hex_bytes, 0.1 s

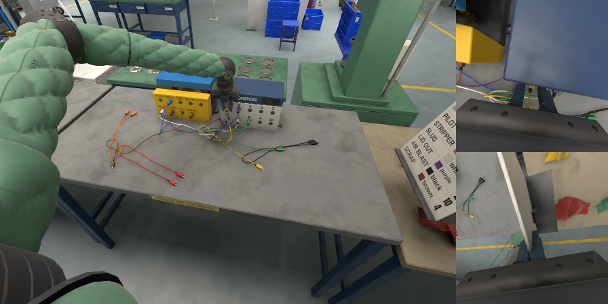R 685 292 428, -20 98 4, 96 20 -20, 4. L -7 553 838, 5 97 22, 98 0 -21, 25. Base. Head 19 45. Camera 672, 0 71 71, 100 1 0

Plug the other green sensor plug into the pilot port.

800800800800800800FFF7CD8937787ED7E88C7C61800800800800800
